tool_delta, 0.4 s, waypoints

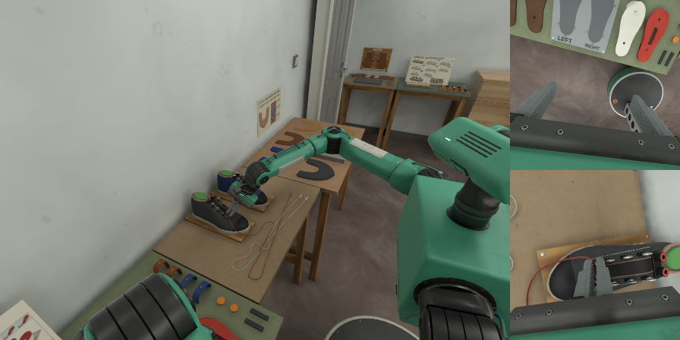R -113 711 789, -55 83 -11, -78 -46 43, 5. L -103 450 117, 0 100 0, 40 0 91, 110. Base. Camera 817, -1 54 84, 100 2 0

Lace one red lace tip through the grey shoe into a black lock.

R495499508500500501495 L500500500500500500500 B500500500
